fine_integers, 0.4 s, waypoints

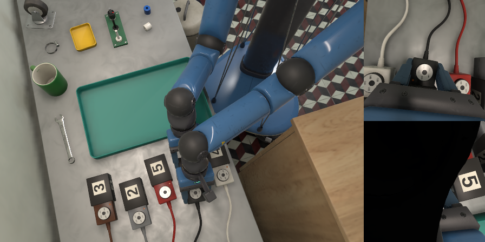R 597 -163 41, 45 28 -85, 53 -85 0, 65. L 686 -110 35, 41 20 -89, 52 -85 5, 55. Camera 750 -131 916, -29 -10 -95, -33 94 0
59714,-16341,4140,-27763,-7882,-7900,6487,68574,-11010,3458,-28569,-8253,-7083,5475

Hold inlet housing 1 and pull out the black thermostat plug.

59363,-16565,4162,-27821,-7880,-7799,5492,71240,-9242,3480,-28609,-8231,-7049,4517
